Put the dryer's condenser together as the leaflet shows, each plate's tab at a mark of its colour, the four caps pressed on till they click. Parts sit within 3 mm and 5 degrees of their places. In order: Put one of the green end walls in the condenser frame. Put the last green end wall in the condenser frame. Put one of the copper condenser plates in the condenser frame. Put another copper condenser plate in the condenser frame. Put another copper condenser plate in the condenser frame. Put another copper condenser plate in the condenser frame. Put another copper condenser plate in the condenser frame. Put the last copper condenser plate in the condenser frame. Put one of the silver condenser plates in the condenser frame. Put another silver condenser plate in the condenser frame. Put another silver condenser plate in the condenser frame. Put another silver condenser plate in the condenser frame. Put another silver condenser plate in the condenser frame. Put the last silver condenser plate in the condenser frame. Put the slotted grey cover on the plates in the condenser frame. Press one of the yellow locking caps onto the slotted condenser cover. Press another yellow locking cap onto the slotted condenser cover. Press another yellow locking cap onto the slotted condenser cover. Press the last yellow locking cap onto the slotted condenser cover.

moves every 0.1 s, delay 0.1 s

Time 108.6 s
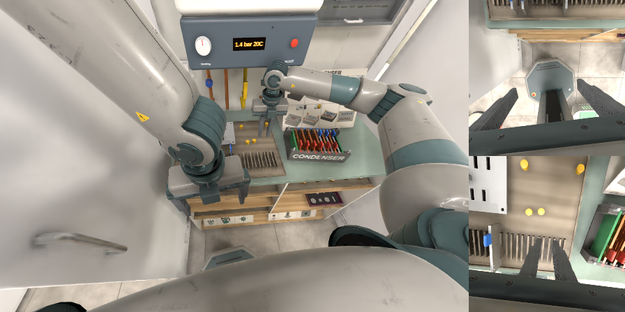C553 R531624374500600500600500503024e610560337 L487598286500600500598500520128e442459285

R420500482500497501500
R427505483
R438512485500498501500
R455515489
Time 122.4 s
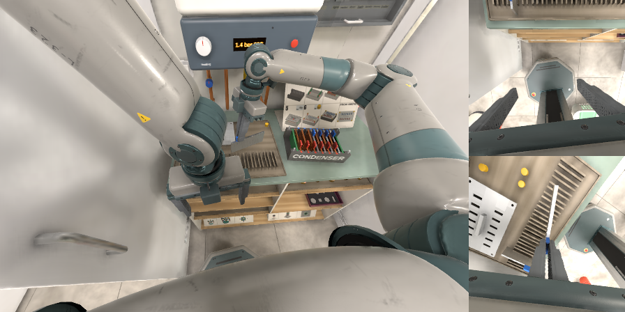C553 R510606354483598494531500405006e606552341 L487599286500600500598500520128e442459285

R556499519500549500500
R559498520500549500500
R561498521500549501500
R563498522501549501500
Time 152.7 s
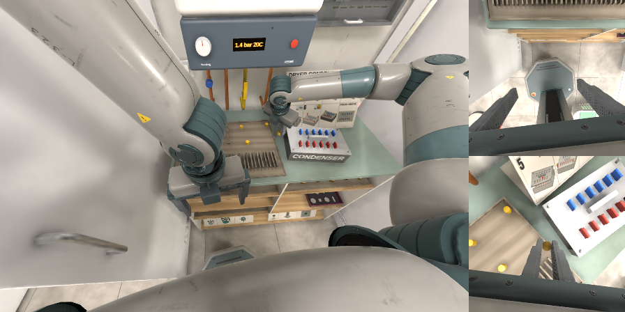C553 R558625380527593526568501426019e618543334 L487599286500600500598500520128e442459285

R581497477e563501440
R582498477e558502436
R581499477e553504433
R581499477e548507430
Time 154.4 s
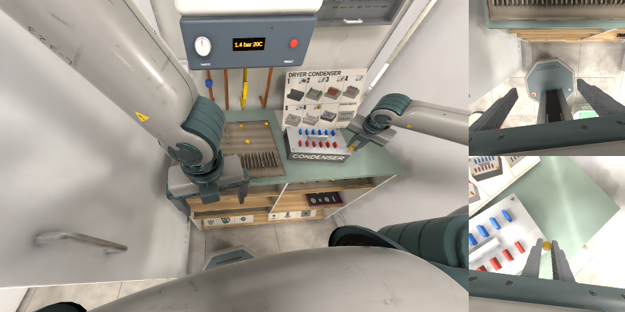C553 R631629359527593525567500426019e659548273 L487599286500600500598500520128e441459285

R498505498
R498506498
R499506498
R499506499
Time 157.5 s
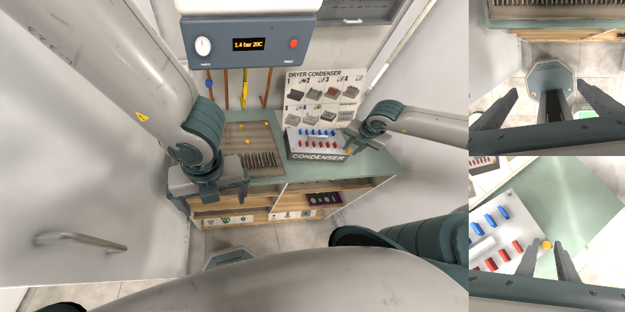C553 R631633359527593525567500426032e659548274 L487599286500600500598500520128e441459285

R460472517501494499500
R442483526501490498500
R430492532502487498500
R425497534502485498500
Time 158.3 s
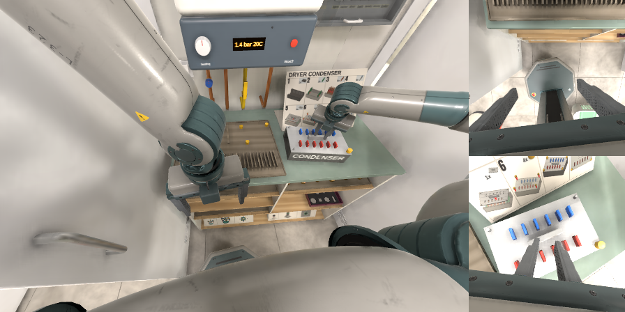C553 R593625377523591534584500446032e644545308 L487598286500600500598500520128e441459285

R423504532503481499500
R423507532503481499500e452501550
R423509532503481500500e451502546
R423510532504481500500
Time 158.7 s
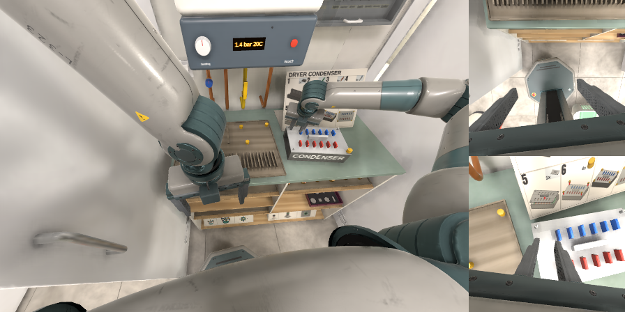C553 R569627389516590541594499465032e629545325 L487598286500600500598500520128e442459285

R423512531504481500500
R423513530504481500500
R423514530503482500500
R424515530503483500500
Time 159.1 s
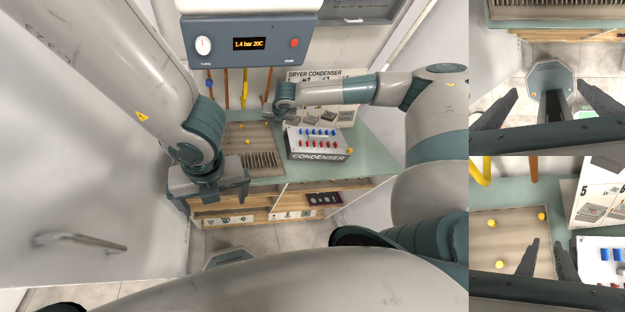C553 R547630399508588546599500483032e616547335 L487598286500600500598500520128e442459285

R425516530503485501500e441513528
R430518528503487501500e442514524
R442523527503490501500
R458524521
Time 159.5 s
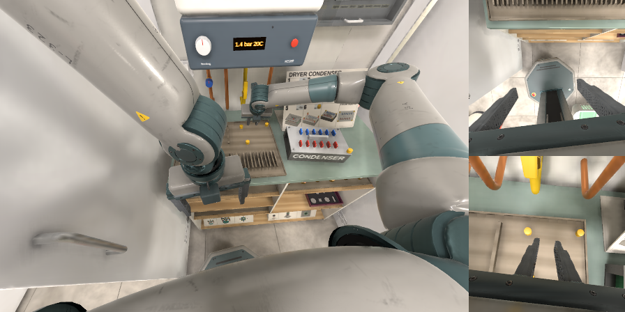C553 R520637411499587549600500502032e593552347 L487598286500600500598500520128e442459285

R477517514
hold
R498501501501499500500
hold
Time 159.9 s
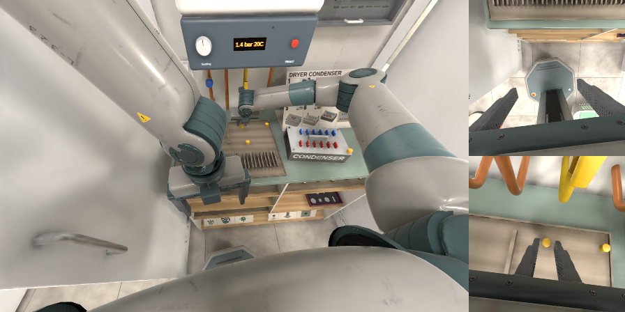C553 R512643416497586550600500506032e587555348 L487599285500600500598500520128e443459284

hold
R499506503500500500500
R499514506
R499518508499500500500
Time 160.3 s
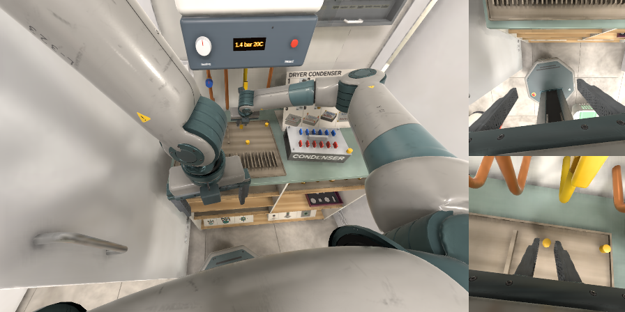C553 R512643416497586550600500507032e587556348 L487599285500600500598500520128e442459285

R499517506
R499510504
hold
R500500500
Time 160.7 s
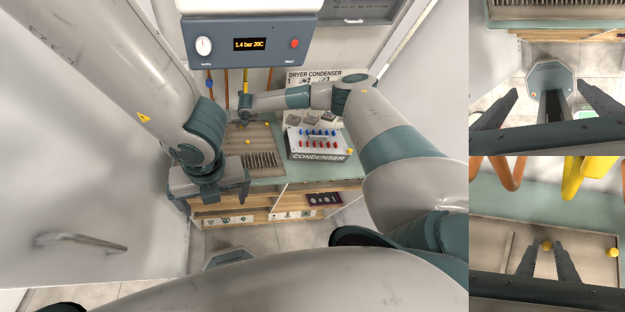C553 R512649418497587549600500507032e585559349 L487599285500600500598500520128e442459284

hold
R500499499501500500468
hold
hold
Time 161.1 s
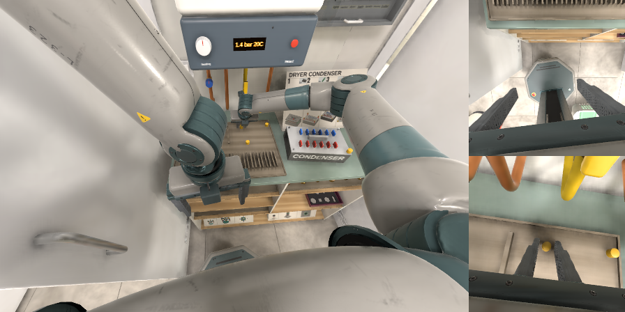C553 R512649419497586550600500507018e585559349 L487599285500600500598500520128e442459285

R499499498500500500500
hold
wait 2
R500487494
R503475489
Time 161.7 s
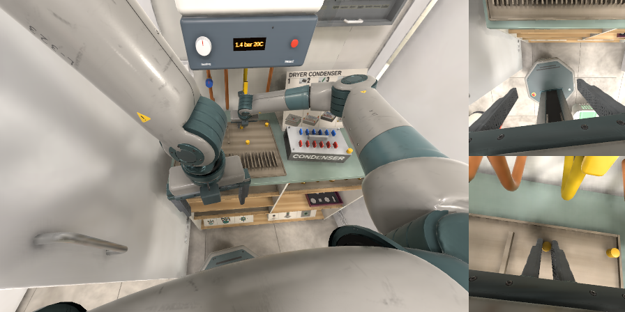C553 R512649418497587550600500507018e585559348 L487599285500600500598500520128e442459285

R514464486
R528462484
R545463483
R558465483
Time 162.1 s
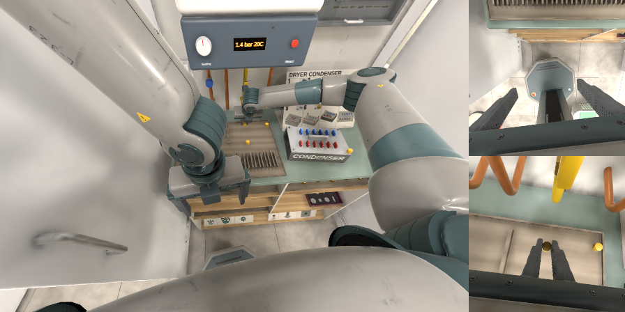C553 R518639414496586550600500507018e592554347 L487599285500600500598500520128e443459285

R567466483
R570468483e563480467
R572472483e561482463 Le497503503
R574478482e560486458
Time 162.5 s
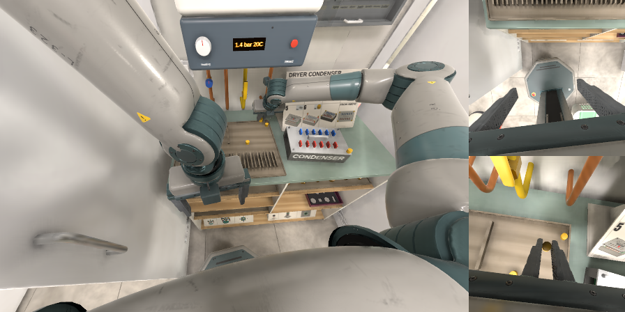C553 R542627408496586550600500507018e616546335 L487599286500600500598500520128e442459285

R574486482
R572493483
R560506485
R544515489
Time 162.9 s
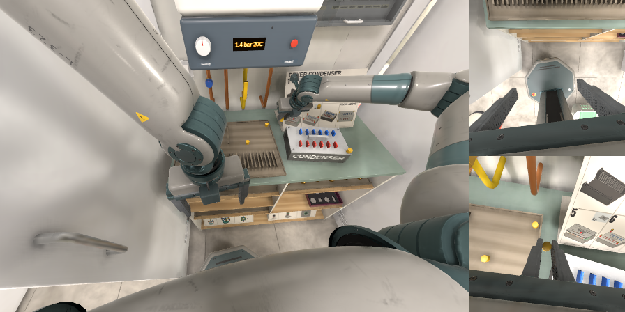C553 R565624402496586550600501507018e634544320 L487599286500600500598500520128e442459285

R526515493
hold
hold
hold
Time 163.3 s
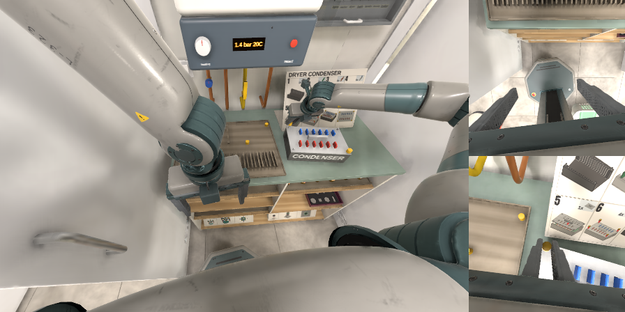C553 R572628401496587550600500507018e637546316 L487599286500600500598500520128e441459285

hold
hold
R500500499
R499502499
R499504499
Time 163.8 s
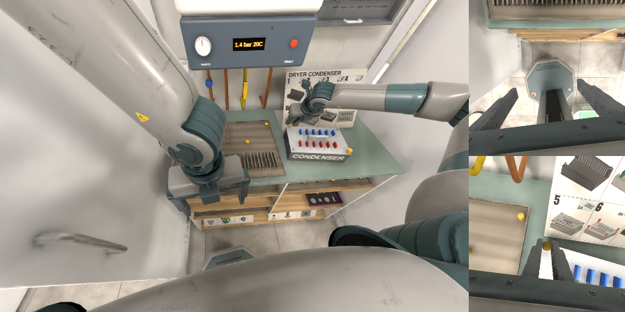C553 R572629401497587550600500507018e638546315 L487599286500600500598500520128e442459285

R499506499
R500506499
R500506499
R499506498
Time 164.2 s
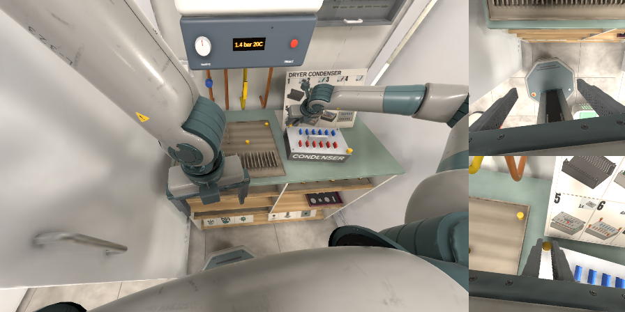C553 R572630401497587550600500507018e637547316 L487599286500600500598500520128e442459285

R499507498
R499509498
R499508500
R499505499
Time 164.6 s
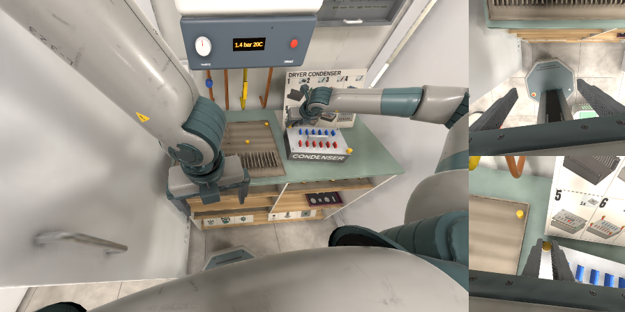C553 R572633401497587550600500507018e637548316 L487599286500600500598500520128e442459285

R500508499
R500509499
hold
hold
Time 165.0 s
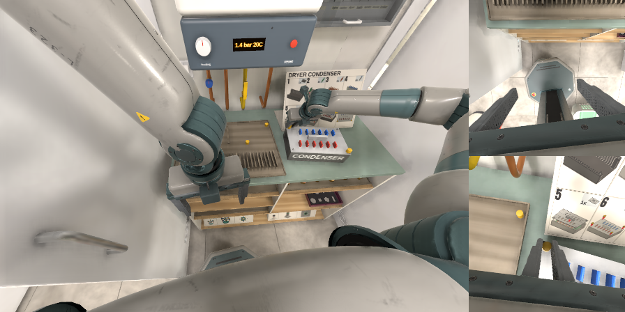C553 R572633401496586551600500507018e637549317 L487599286500600500598500520128e442459286

R500502499
R500498498
R500497498
hold
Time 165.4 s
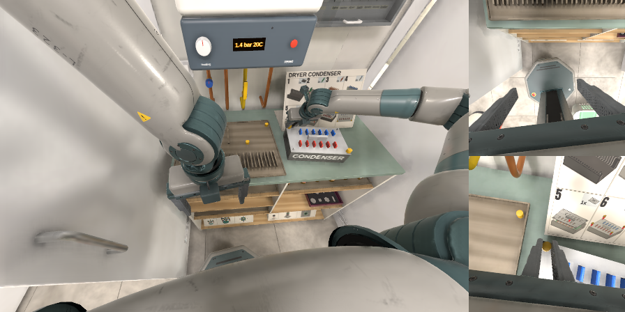C553 R572633401496586550600500507018e637548316 L487599286500600500598500520128e442459286

hold
hold
R499496498500500500514
R499496498500500500513
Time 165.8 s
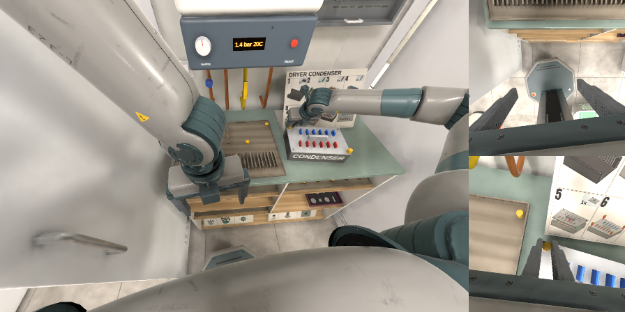C553 R572633400496587550600500507021e637548315 L487598286500600500598500520128e441459285

hold
R500499499
R497491501
R491477502501500499500e495490506
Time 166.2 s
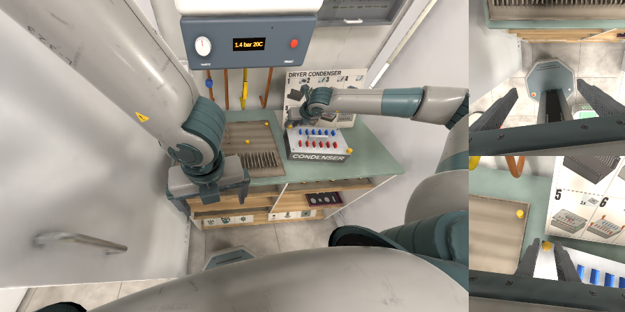C553 R572633400496587550600501507031e637548316 L487599286500600500598500520128e442459285

R477470507503500500500e488488513 Le498502502
R459475512507500500500
R448492519510500500500
R446508526511500500500
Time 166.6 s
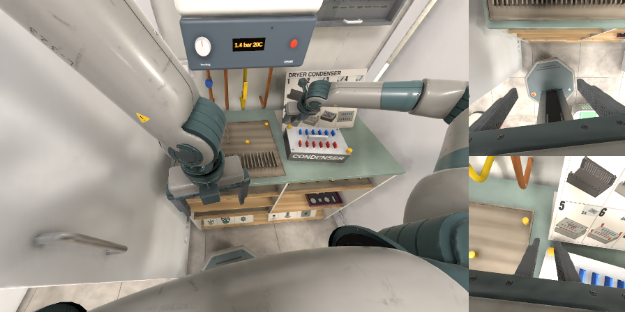C553 R564625404496584554600500507031e632545322 L487598286500600500598500520128e441459285

R455523528509500500500
R468532528
R480536525
R489537522
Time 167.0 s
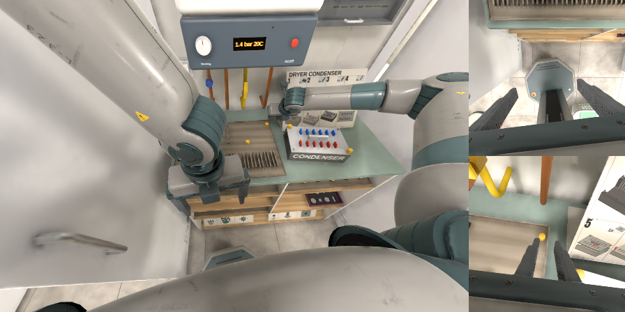C553 R552631412497580560600499506031e623550330 L487598286500600500598500520128e442459285

R494530516
R497519509
hold
hold
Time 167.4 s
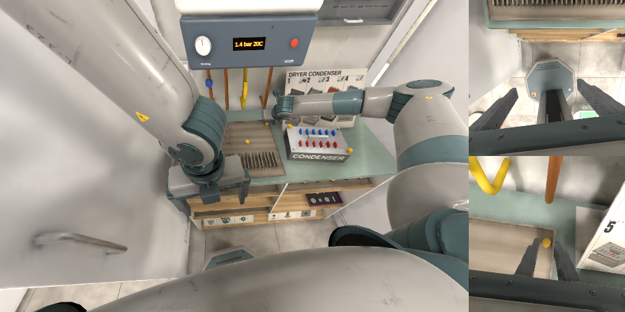C553 R549642418497579561600499507031e617556334 L487598285500600500598500520128e442459285

hold
hold
R499506504501500501500
R499513509e491506505
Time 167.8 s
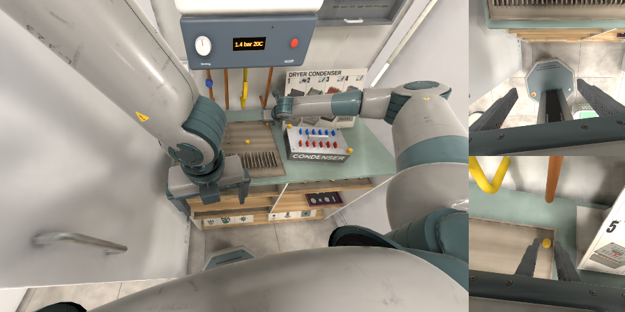C553 R549643419496579562600499507031e616557334 L487598286500600500598500520128e442459285

R499517511
R499516509
R500511505
hold
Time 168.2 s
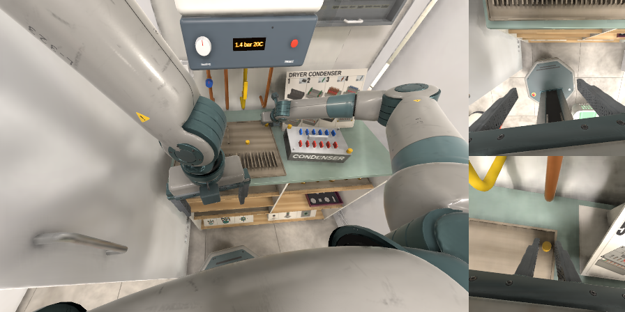C553 R549648422496578562600500507031e614559335 L487599286500600500598500520128e442459285

hold
R499501500500499500468
hold
R499501499
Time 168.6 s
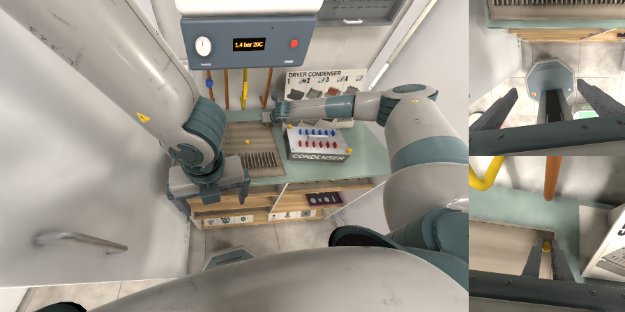C553 R549648423495578562600500507018e614559336 L487599286500600500598500520128e442459285

hold
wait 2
R500489492
R502477486
R509462482
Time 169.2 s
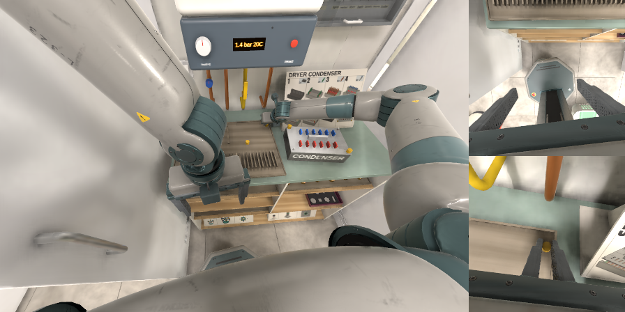C553 R549648422495578562600500507019e614559335 L487599286500600500598500520128e442459285

R519454481
R534450482
R548450483
R561458483
